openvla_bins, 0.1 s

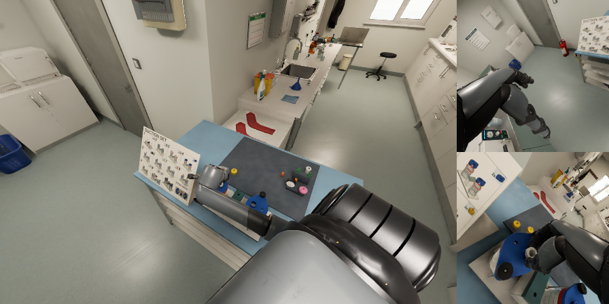R -40 148 775, 2 72 69, 30 -67 68, 20, tips 17 27 124, 25 64 124, 6 64 124, -14 43 56. L -577 247 70, 0 71 71, 62 56 -56, 96, tips 17 13 122, 29 -106 123, 6 -107 125, -18 -107 121. Base. Head -38 45. Camera 825, 0 -71 -71

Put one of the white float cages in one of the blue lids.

128 129 129 128 128 128 15 128 128 128 128 128 128 128 128 128 128 128 128 128 128 128 128 128 128 255 128 128 128 128 128 128 128 128 128 128 128 128 128 128 128 128 128
